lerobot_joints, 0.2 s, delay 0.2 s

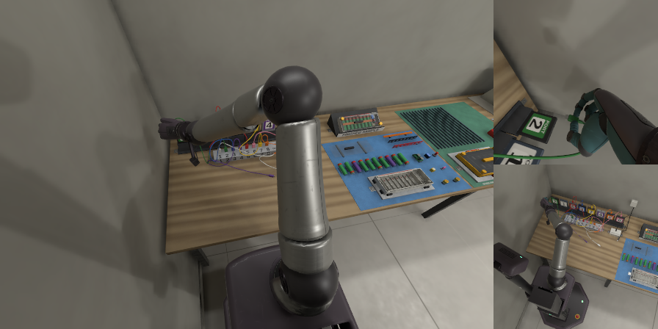R joints -2 40 31 97 -13 -15 -76, 649 307 218, 83 -2 -56, 5 100 5, 2, tips 19 34 106, 21 57 108, 7 46 62, -10 43 55, -22 42 51. Torso joints 682. Base. Camera 16 140 760, 60 -12 -79, -19 -98 0
{"j1.pos": -2.4, "j2.pos": 39.9, "j3.pos": 30.8, "j4.pos": 96.9, "j5.pos": -13.2, "j6.pos": -15.4, "j7.pos": -75.7, "grip.pos": 2, "thumb_x.pos": 19.0, "thumb_y.pos": 34.0, "thumb_z.pos": 106.2, "index_x.pos": 20.7, "index_y.pos": 56.6, "index_z.pos": 108.0, "middle_x.pos": 6.6, "middle_y.pos": 45.6, "middle_z.pos": 62.3, "ring_x.pos": -9.8, "ring_y.pos": 42.7, "ring_z.pos": 55.4, "little_x.pos": -21.8, "little_y.pos": 41.7, "little_z.pos": 51.0, "t1.pos": 681.6, "forward.pos": 0.0, "left.pos": 0.0, "turn_left.pos": 0.0}

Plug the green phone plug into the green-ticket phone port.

{"j1.pos": 0.2, "j2.pos": 52.1, "j3.pos": 32.4, "j4.pos": 85.0, "j5.pos": -29.5, "j6.pos": -19.5, "j7.pos": -80.8, "grip.pos": 0, "thumb_x.pos": 19.6, "thumb_y.pos": 46.9, "thumb_z.pos": 99.4, "index_x.pos": 21.4, "index_y.pos": 43.9, "index_z.pos": 99.9, "middle_x.pos": 6.6, "middle_y.pos": 45.6, "middle_z.pos": 62.4, "ring_x.pos": -10.1, "ring_y.pos": 42.6, "ring_z.pos": 54.5, "little_x.pos": -21.5, "little_y.pos": 41.9, "little_z.pos": 50.8, "t1.pos": 681.2, "forward.pos": 0.0, "left.pos": 0.0, "turn_left.pos": 0.0}
